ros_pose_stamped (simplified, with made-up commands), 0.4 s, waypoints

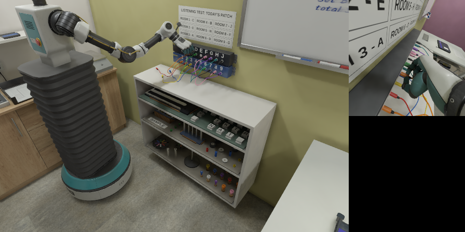R 572 -561 1036, 31 -12 -94, -7 -99 10, 0, tips 18 36 106, 18 56 109, 6 45 63, -10 43 56, -22 42 51. Base. Camera -636 -1296 1549, 66 48 -58, 57 -82 -3
pose: {position: {x: 0.5715, y: -0.5613, z: 1.0363}, orientation: {x: 0.985, y: -0.027, z: 0.160, w: 0.058}}
gripper: {position: 0.0000}
thumb: {thumb_x: 0.0179, thumb_y: 0.0363, thumb_z: 0.1059}
index: {index_x: 0.0184, index_y: 0.0564, index_z: 0.1085}
middle: {middle_x: 0.0062, middle_y: 0.0451, middle_z: 0.0629}
ring: {ring_x: -0.0101, ring_y: 0.0434, ring_z: 0.0562}
little: {little_x: -0.0218, little_y: 0.0416, little_z: 0.0509}
base: {forward: 0.0000, left: 0.0000, turn_left: 0.000}

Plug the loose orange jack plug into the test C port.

pose: {position: {x: 0.5801, y: -0.5599, z: 1.0369}, orientation: {x: 0.985, y: -0.025, z: 0.162, w: 0.057}}
thumb: {thumb_x: 0.0220, thumb_y: 0.0591, thumb_z: 0.0899}
index: {index_x: 0.0244, index_y: 0.0333, index_z: 0.0905}
middle: {middle_x: 0.0062, middle_y: 0.0451, middle_z: 0.0630}
ring: {ring_x: -0.0102, ring_y: 0.0435, ring_z: 0.0563}
little: {little_x: -0.0212, little_y: 0.0407, little_z: 0.0515}
base: {forward: 0.0007, left: -0.0006, turn_left: 0.001}
